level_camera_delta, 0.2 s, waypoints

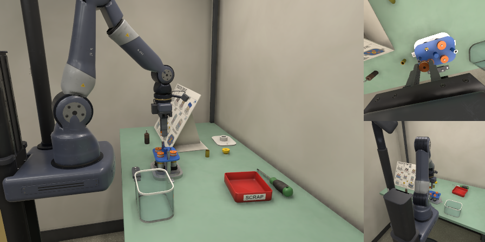R -71 308 955, 0 100 1, 24 1 -97, 25. Base. Camera 1276, 0 27 96, 100 0 0

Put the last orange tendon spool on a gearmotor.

R523508493499500500475 B500500500
